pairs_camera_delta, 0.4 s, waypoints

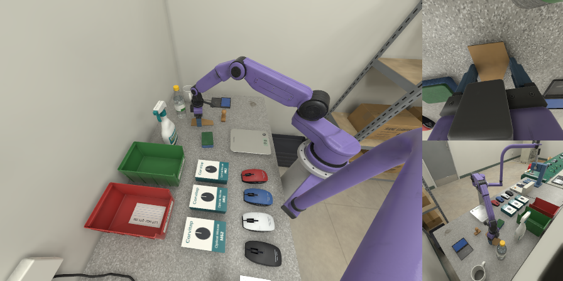R -76 -129 900, 0 63 78, -6 -78 62, 73. Camera 640, 0 -63 -78

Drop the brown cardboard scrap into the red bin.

position x=+0 y=-14 z=-56 rotation rx=+0.0 ry=+0.1 rz=+0.0 grip=-1
